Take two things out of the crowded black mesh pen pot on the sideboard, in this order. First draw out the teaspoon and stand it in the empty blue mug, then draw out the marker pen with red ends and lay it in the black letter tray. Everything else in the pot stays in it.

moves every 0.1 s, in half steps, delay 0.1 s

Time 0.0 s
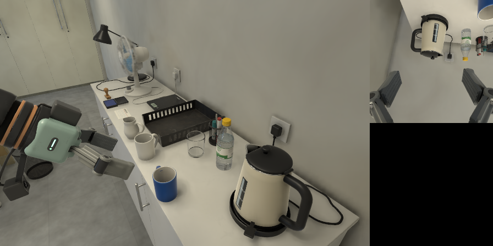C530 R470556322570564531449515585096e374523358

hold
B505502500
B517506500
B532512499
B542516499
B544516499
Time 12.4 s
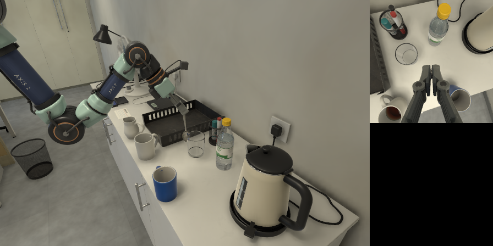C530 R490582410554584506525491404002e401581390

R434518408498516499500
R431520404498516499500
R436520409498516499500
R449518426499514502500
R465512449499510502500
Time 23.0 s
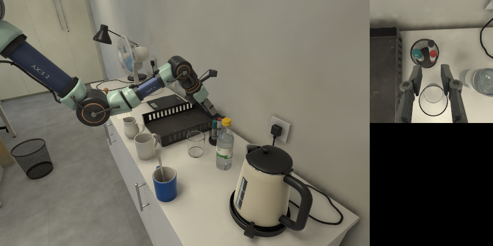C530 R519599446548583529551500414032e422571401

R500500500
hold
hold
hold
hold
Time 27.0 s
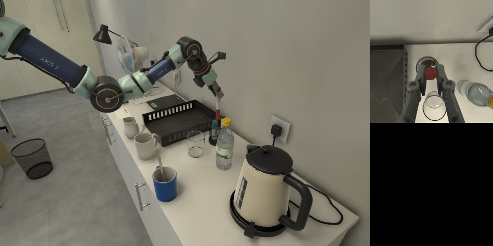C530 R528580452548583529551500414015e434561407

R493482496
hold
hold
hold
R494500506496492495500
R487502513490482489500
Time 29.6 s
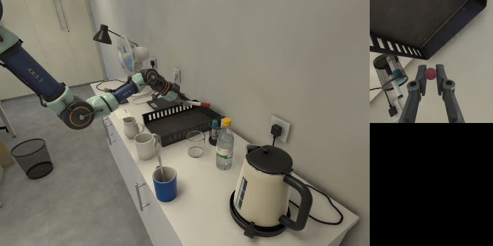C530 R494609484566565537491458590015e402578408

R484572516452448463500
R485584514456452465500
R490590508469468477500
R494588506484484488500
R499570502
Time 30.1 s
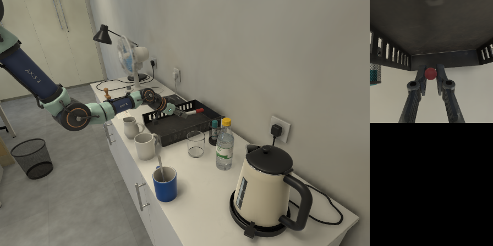C530 R491629487569561540450499587015e401578409

R498554499
R501536498
R500524500
R500514500
hold
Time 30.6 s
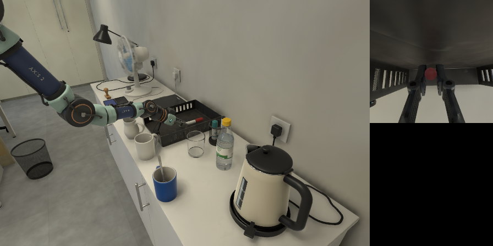C530 R490640488569560540449500586015e403576411

hold
hold
R500500500500500500525
hold
hold
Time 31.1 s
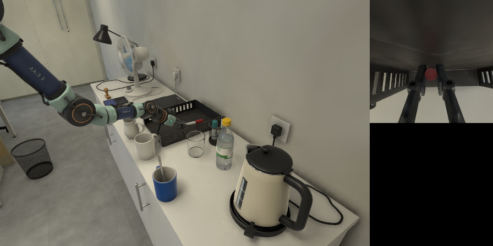C530 R490640488569561540449500586025e403576411

hold
hold
hold
R498498499
R495484497
R488470493
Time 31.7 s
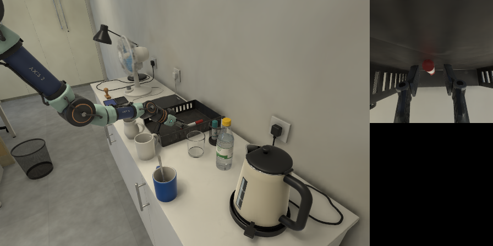C530 R490639487569560540449500586040e403577411

R481452489
R476438486498500503500
R473424482494500510500
R471414483490500517500
R469412482488500521500
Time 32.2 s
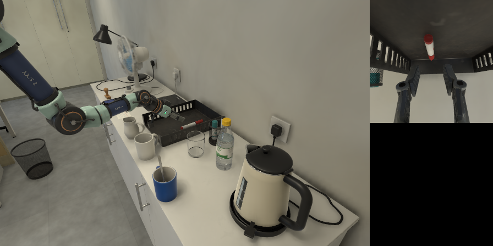C530 R484622483564566538449500586040e396580404

R471414483487500522500
R476430486488500521500
R484452491492500514500
R493474496495500509500
hold
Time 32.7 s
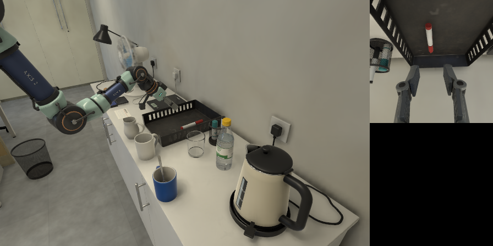C530 R478607480554578533449500586040e397579405

hold
hold
hold
hold
hold
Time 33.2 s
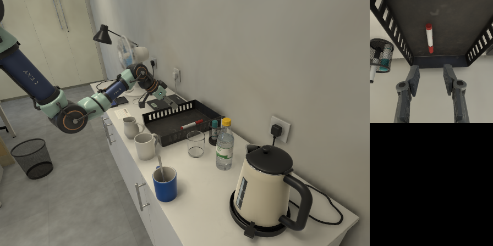C530 R478607480554578532449500586040e398579406

hold
hold
hold
hold
hold
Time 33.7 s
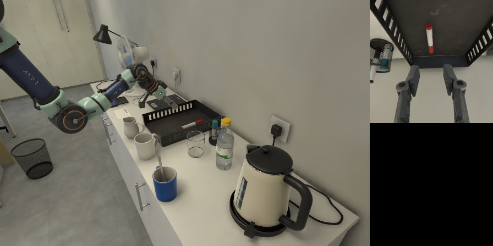C530 R478607480554578532449500586040e398579406

done
